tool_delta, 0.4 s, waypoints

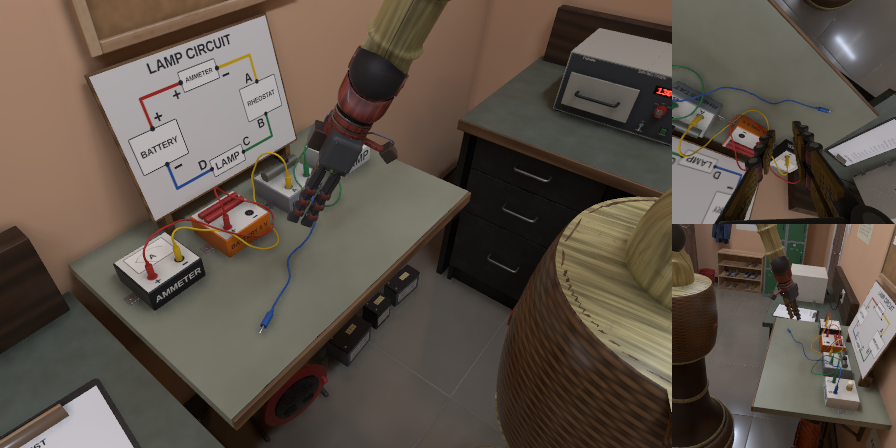R -59 537 653, -43 91 1, 2 2 -100, 28. Base. Camera 710, 0 66 75, 100 0 0

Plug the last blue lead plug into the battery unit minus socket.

R466570548480524414500 B500500500
